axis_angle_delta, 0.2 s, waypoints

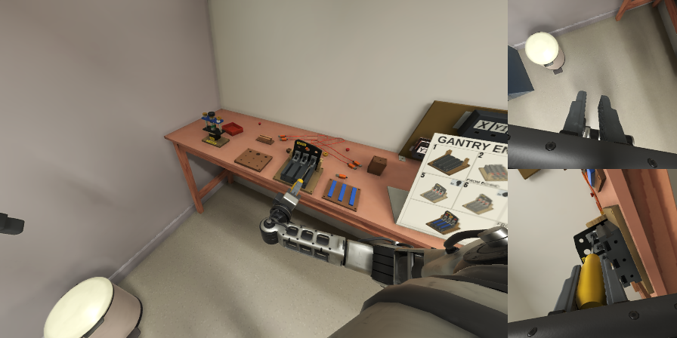R 457 -363 71, 55 -83 0, 21 14 -97, 25. L 387 250 312, 38 -1 -93, 0 -100 0, 18. Base. Camera 117 -34 537, 70 -31 -64, -41 -91 0

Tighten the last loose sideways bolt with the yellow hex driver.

right position: 0.1 -0.1 0.0; rotation: 0.55 -0.83 0.02 20.7; gripper: 1.5
left position: 0.0 0.0 0.0; rotation: -0.37 -0.90 0.23 0.2
base: 0.0 0.0 0.0
